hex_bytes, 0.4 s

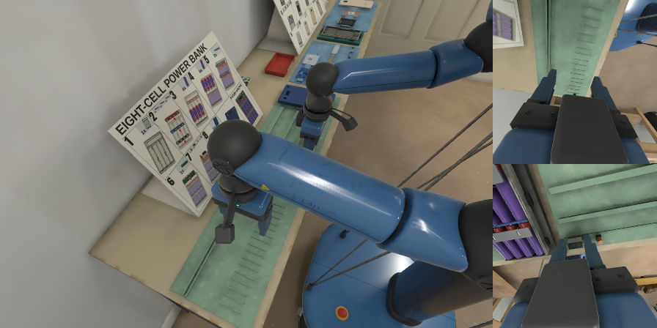R 146 596 515, 0 100 0, 42 0 91, 36. L -33 497 241, 0 100 0, 90 0 -43, 69. Base. Camera 626, -5 79 61, 100 7 0

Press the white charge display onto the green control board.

8057FF804800800800FFF800800800800800800445800800800
